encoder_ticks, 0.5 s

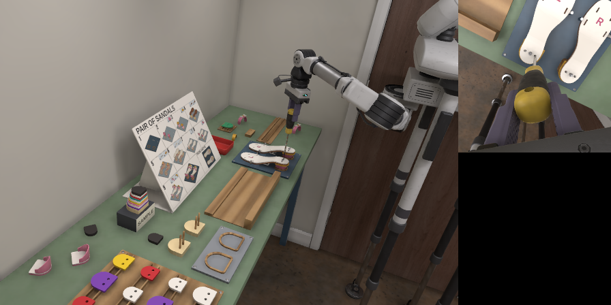R joints -85 107 71 119 -114 -97 -79, 601 142 236, 0 0 -100, 65 -76 0, 31. Torso joints 599. Base. Camera 373 1486 761, 29 -83 -47, -92 -38 11
1079,3267,2853,3401,748,940,1147,31,599,0,0,2048

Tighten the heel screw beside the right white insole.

1170,3321,2845,3437,698,980,530,22,599,0,0,2048
